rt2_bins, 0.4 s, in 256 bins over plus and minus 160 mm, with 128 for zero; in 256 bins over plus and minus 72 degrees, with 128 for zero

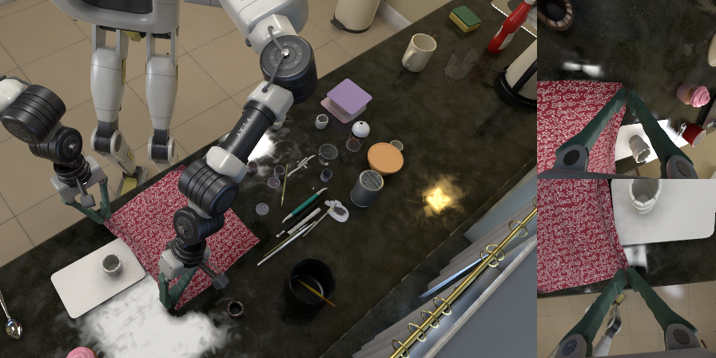R 589 96 34, 13 21 -97, 71 -70 -5, 1. L 768 290 32, 37 -22 -90, 63 -66 41, 1. Camera 1053 414 1065, -52 6 -85, -8 99 12

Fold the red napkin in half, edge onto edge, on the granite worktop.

0 115 140 166 131 126 128 255 113 143 167 131 134 128 255
